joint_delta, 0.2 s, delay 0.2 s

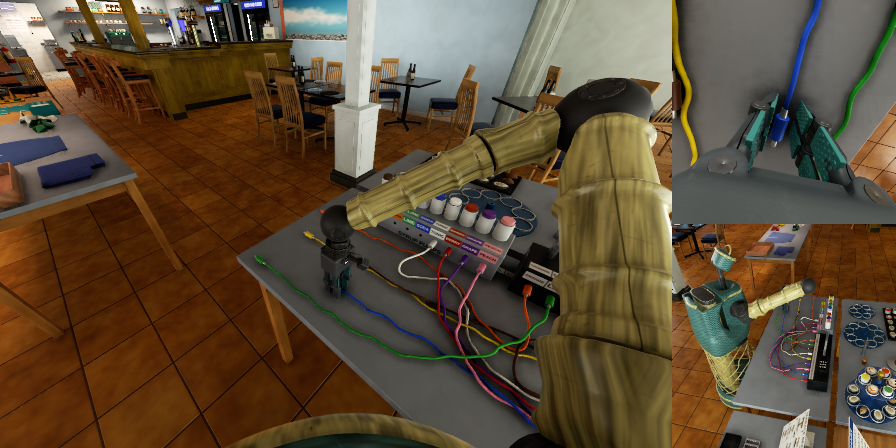R joints 121 38 48 127 -81 -59 42, 571 -124 839, 0 1 -100, -58 82 1, 27. Torso joints 565. Base. Camera 134 -20 1425, 76 -17 -62, -22 -97 0

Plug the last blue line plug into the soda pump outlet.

R499498500499499501501473 B500500500
